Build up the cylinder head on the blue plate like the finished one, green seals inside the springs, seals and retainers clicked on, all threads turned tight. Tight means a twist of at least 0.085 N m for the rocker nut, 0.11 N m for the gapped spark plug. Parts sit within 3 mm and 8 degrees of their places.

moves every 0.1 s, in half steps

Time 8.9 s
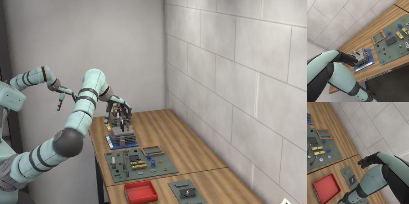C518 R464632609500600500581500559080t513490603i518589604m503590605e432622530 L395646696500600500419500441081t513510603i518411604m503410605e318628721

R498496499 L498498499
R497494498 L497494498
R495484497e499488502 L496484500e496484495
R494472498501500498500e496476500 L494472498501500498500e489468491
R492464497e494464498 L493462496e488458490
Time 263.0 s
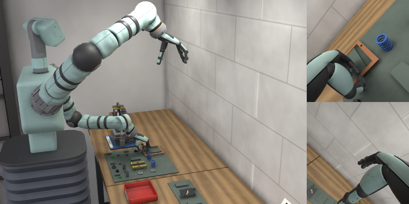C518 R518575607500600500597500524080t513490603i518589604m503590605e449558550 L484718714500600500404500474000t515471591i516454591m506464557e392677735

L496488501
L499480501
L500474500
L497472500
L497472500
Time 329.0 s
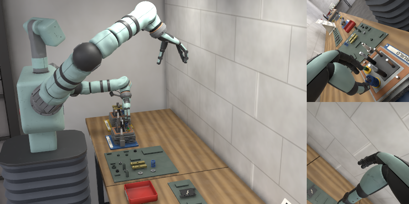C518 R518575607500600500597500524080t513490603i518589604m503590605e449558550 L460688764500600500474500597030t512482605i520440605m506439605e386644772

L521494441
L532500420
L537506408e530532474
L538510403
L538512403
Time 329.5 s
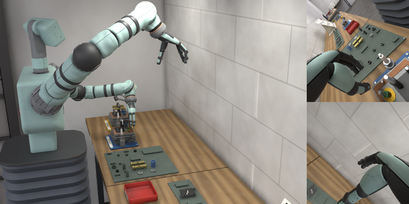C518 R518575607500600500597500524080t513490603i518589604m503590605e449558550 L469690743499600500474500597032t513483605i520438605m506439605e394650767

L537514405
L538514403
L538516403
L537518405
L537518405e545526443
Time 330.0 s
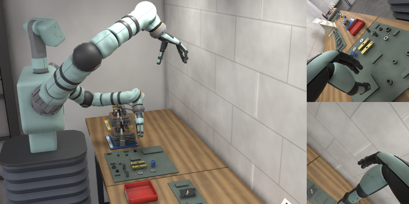C518 R518575607500600500597500524080t513490603i518589604m503590605e449558550 L480695717499600500474500597032t513483605i520438605m506439605e406656756

L537518405e547524439
L537518405e546518438
L537520405
L535522406
L534522410
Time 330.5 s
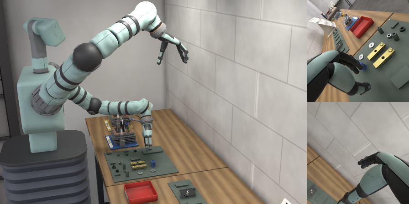C518 R518575607500600500597500524080t513490603i518589604m503590605e449558550 L491702690499600500474500597032t513483605i520438605m506439605e420661738

L532522420
L523520443
L512516464
L505508482
hold
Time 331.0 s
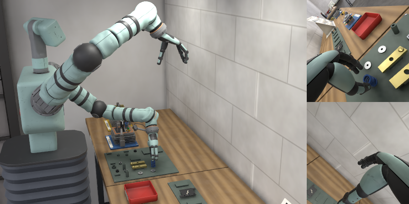C518 R518575607500600500597500524080t513490603i518589604m503590605e449558550 L497707675500600500474500597032t513483605i520438605m506439605e426661726

hold
hold
hold
hold
L497496503
L497496506
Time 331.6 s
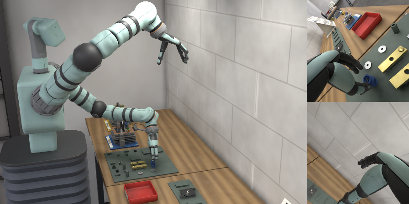C518 R518575607500600500597500524080t513490603i518589604m503590605e449558550 L497707676500600500474500597032t513483605i520438605m506439605e426661726

hold
hold
L497498500
hold
L497504500
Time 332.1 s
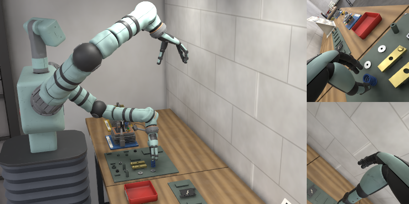C518 R518575607500600500597500524080t513490603i518589604m503590605e449558550 L497707676500600500474500597032t513483605i520438605m506439605e426661726

L497514500
L499522501
L497524503
L496518501
L497506500
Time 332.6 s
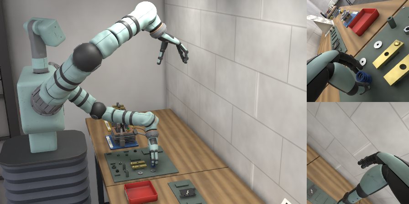C518 R518575607500600500597500524080t513490603i518589604m503590605e449558550 L497713676500600500474500597032t513483605i520438605m506439605e426662724

hold
hold
Lt500495500i500505500m500505500
hold
Lt500495500i500505500m500505500
Lt500495500i500505500m500505500
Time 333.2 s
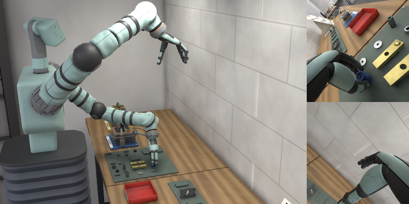C518 R518575607500600500597500524080t513490603i518589604m503590605e449558550 L497713676500600500474500597022t513478605i520443605m506444605e426662724

Li500505500m500505500
Lt499496500i500505500m500505500
Lt499501500i500506500m500501500
Lt500496499i500501499m500502499
Lt501491498i499502499m499503498
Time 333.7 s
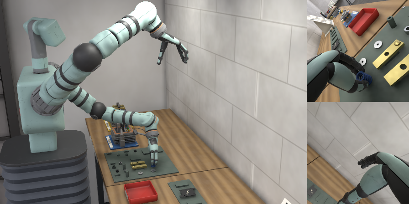C518 R518575607500600500597500524080t513490603i518589604m503590605e449558550 L497713676500600500474500597017t512477605i520448605m506447605e426662724

Lt502486496i499503498m499505497
Lt502488497
Li499506498m500506498
hold
Lt500489497
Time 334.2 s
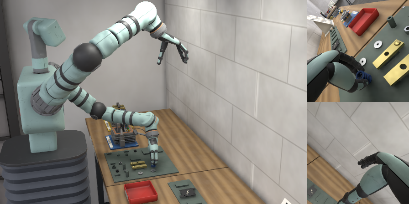C518 R518575607500600500597500524080t513490603i518589604m503590605e449558550 L497713676500600500474500597015t514475604i520447605m505448605e426662724

hold
L499492501
L499482501
L493474513
L482472533
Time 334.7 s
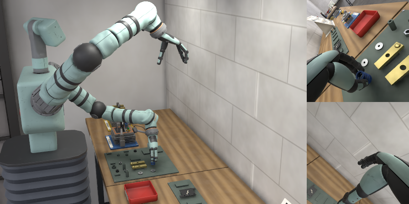C518 R518575607500600500597500524080t513490603i518589604m503590605e449558550 L496709678500600500474500597015t513475604i520447605m505448605e425661726

L473470556
L465466577
L461464587
L458466589
L458466589e457492560
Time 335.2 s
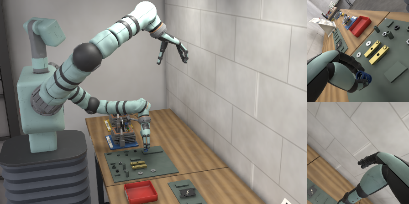C518 R518575607500600500597500524080t513490603i518589604m503590605e449558550 L486701699501600500474500597015t513475604i520447605m505448605e415661743

L459466591
L459468591
L459468588
L458470589
L459470591
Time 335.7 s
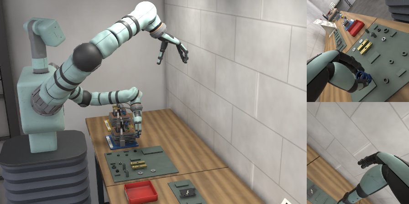C518 R518575607500600500597500524080t513490603i518589604m503590605e449558550 L475692724500600500474500597015t513475604i520447605m505448605e402656759

L459470591
L458470589e458472537
L459472588e461474531
L461474587
L465480577
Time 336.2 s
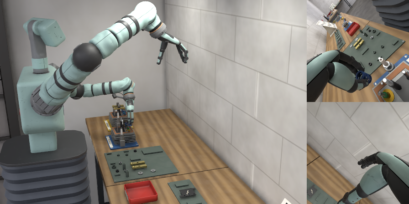C518 R518575607500600500597500524080t513490603i518589604m503590605e449558550 L465685749500600500474500597015t513475604i520447605m505448605e390647769

L471488557
L483494535
L492498515
hold
hold
